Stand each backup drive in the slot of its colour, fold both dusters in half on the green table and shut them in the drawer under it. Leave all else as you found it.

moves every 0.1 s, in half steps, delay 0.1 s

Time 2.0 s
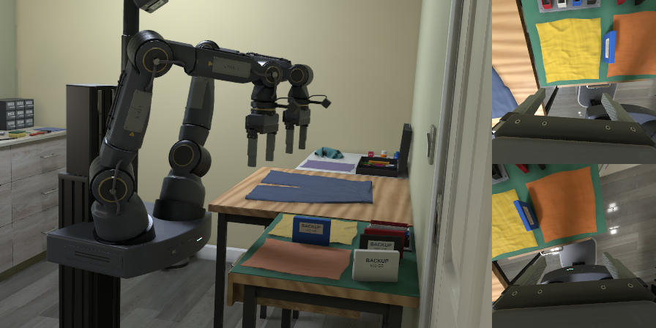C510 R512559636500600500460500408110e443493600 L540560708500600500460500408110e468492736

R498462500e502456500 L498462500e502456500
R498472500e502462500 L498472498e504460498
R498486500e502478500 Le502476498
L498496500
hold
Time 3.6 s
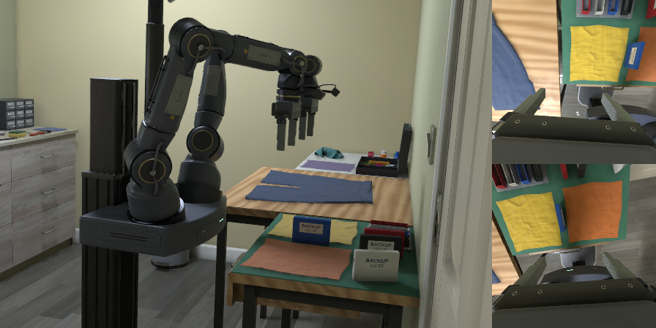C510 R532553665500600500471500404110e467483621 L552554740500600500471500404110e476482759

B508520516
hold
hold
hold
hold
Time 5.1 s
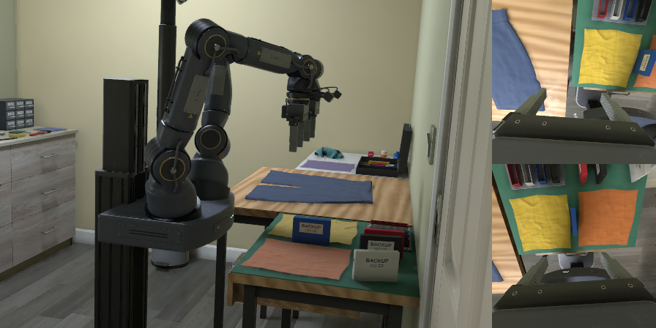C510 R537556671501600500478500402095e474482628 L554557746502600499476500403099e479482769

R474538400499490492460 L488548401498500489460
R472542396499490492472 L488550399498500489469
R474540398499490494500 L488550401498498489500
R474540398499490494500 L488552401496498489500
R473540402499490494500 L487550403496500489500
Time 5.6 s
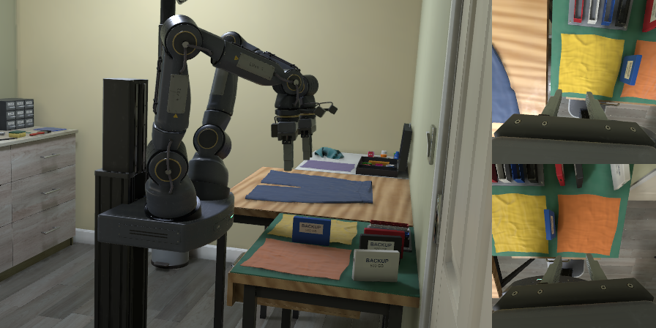C510 R531566645508600500487501401046e459482618 L552570721511599498477501403046e486483767

R473540402499490492500 L488550403496500489500
R472540400499490492500 L488550401496500489500
R474538400497490493500 L490550401496500489500
R474540398497490493500 L488552401498500489500
R474540398499490494500 L488552401498498489500
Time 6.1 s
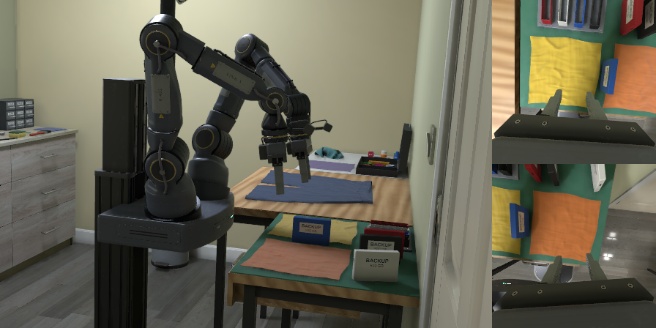C510 R525577619514599500496501400046e448482614 L549584695520598495477500403046e502484757

R473538402499490492500 L489548403496498489500
R474536409497490491500 L489546409496500489500
R477532419497490493500 L491540421498500489500
R485522443 L493528444497500493500
R490514464498496498500 L496516465497500495500
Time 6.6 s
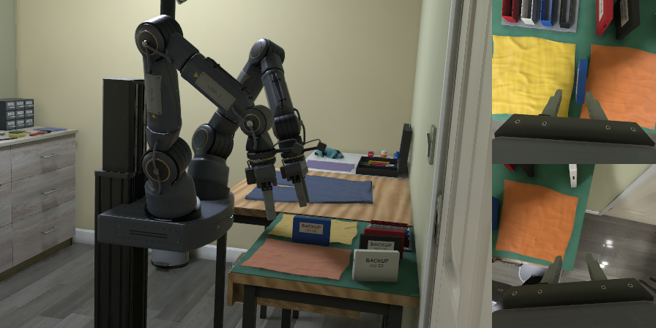C510 R519587595520598501505500400046e446483613 L547596672529596494477501403046e514488735

R494506485 L498506486
hold
L500498502
hold
hold
hold
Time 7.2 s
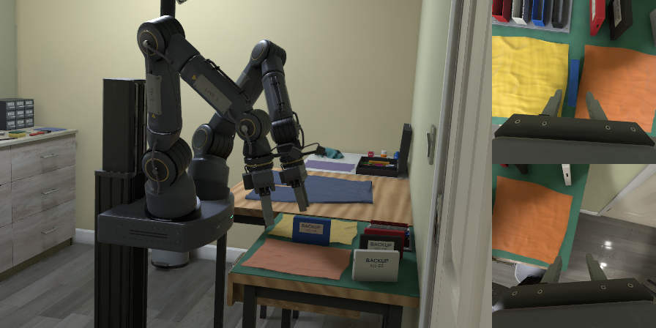C510 R518588592521598501506500400046e447483613 L546598668530595493477500403046e515490729

R497496504 L497498504
R497496506
L497498504
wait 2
L504510501
L510522500
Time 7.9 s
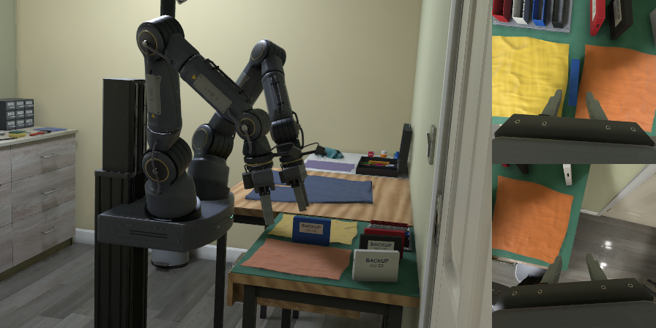C510 R518588592521598501506500400046e447483613 L546598669530595493477500403046e515489730

L516538499
L521546497
L523552498500498500500e533530469
L523550498
L518540499
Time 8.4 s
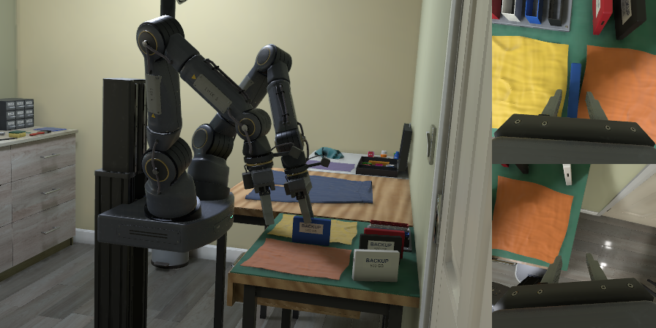C510 R518588592521598501506500400046e447483613 L551608668530595493478500403046e521494724

L512528498
L506516501
hold
hold
L500498502500500500460
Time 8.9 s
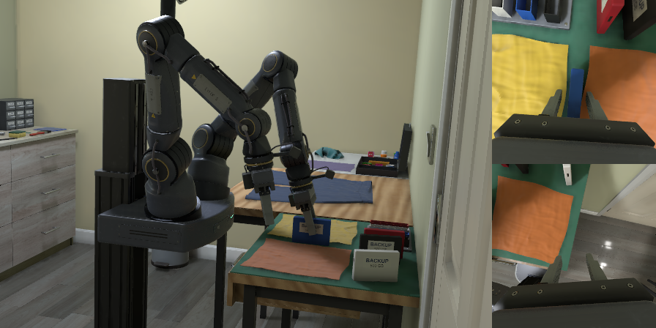C510 R518588592521598501506500400046e447483613 L554614667530595493478500402046e524498720

L500498502500500500460
L500498502500500500460
hold
L498498502500500500460
L498498502500500500472
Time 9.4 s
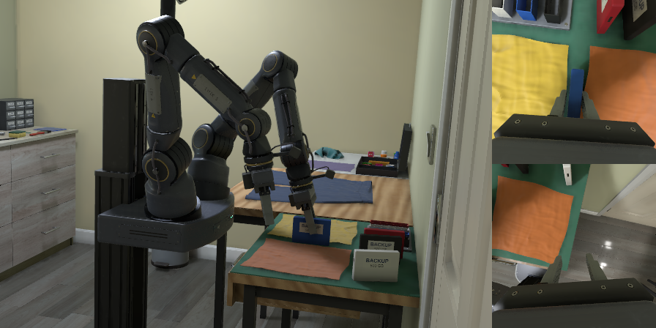C510 R518588592521598501506500400046e447483613 L554614667530595493478500402021e524498720

hold
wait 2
L498488502
L500474502
L502450500
L508430503
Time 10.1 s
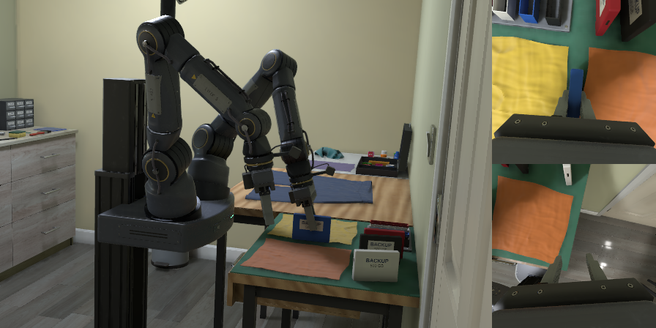C510 R518588592521598501506500400046e447483613 L554611667530595494478500402019e524497721

L535428510498500498500
L566444519499500496500
L589468525499502494500
L601486529499502494500
L605496529499500494500
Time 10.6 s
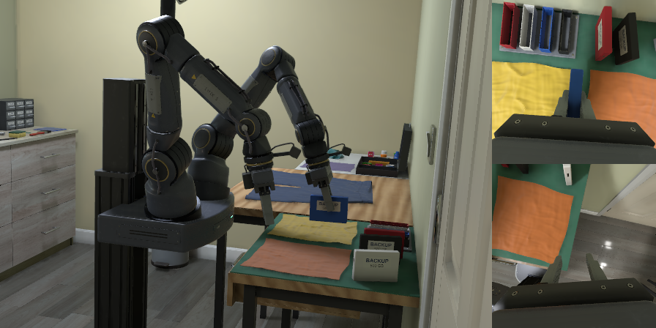C510 R518588592521598501506500400046e447483613 L569598671533594492477500403019e523494731

L601496527499500494500
L601496527497500491500e538530518
L603496529497502491500
L603496529497502493500
L601496527499500494500
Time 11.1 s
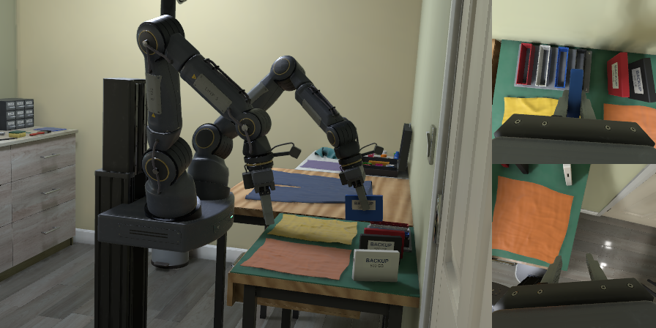C510 R518588592521598501506500400046e447483613 L596597678538592491476500403019e532501736

L585506524499500494500
L570516519499500494500
L540522513
L515522505
L500512500
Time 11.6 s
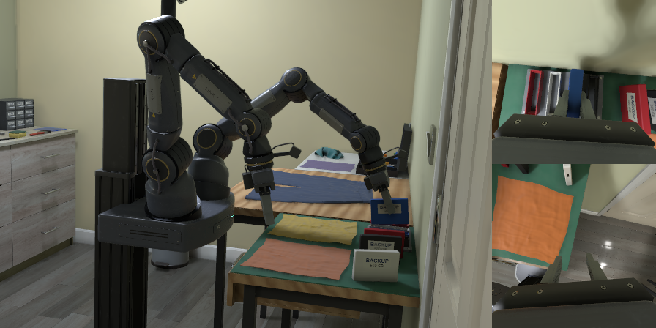C510 R518588592521598501506500400046e447483613 L614601682541591490476500403019e540510737

L498504500
hold
hold
L498510500
L498520500500502500500
L496522501500502502500
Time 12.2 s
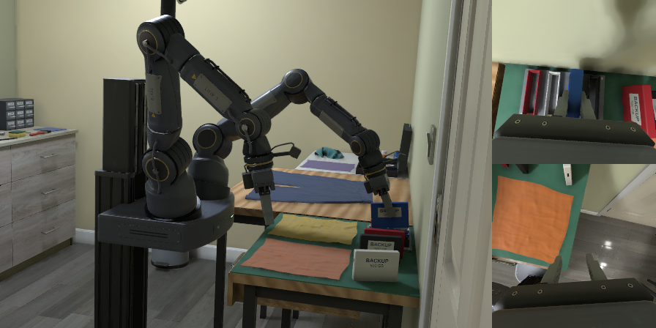C510 R518588592521598501506500400046e447483613 L614604682541591490476500403019e541512736

L493516503501500506500
L498514502502500512500
L502510500504500515500
L502506500502500511500
hold
